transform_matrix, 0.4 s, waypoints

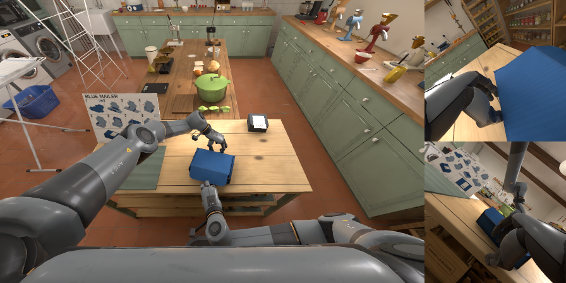R 350 26 828, 44 7 -89, 88 17 45, 37, tips 17 19 123, 26 75 125, 6 71 123, -13 40 67. L 582 -30 844, -13 0 -99, 9 100 -1, 32, tips 15 -23 123, 26 -71 125, 6 -71 124, -13 -40 66. Head -1 52. Camera 126 -1 1502, 62 -1 -78, -1 -100 0
right matrix: -0.183 0.878 0.442 0.350 0.983 0.169 0.071 0.026 -0.012 0.448 -0.894 0.828; gripper: 0.037; thumb: 0.017 0.019 0.123; index: 0.026 0.075 0.125; middle: 0.006 0.071 0.123; ring: -0.013 0.040 0.067
left matrix: -0.988 0.088 -0.130 0.582 0.089 0.996 0.004 -0.030 0.130 -0.008 -0.991 0.844; gripper: 0.032; thumb: 0.015 -0.023 0.123; index: 0.026 -0.071 0.125; middle: 0.006 -0.071 0.124; ring: -0.013 -0.040 0.066
head: -0.009 0.901

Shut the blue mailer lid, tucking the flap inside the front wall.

right matrix: -0.181 0.920 0.347 0.362 0.983 0.174 0.052 0.021 -0.013 0.351 -0.936 0.847; gripper: 0.042; thumb: 0.017 0.018 0.124; middle: 0.006 0.081 0.126
left matrix: -0.987 0.092 -0.135 0.580 0.092 0.996 0.005 -0.030 0.135 -0.007 -0.991 0.843; thumb: 0.019 -0.023 0.125; index: 0.026 -0.070 0.125
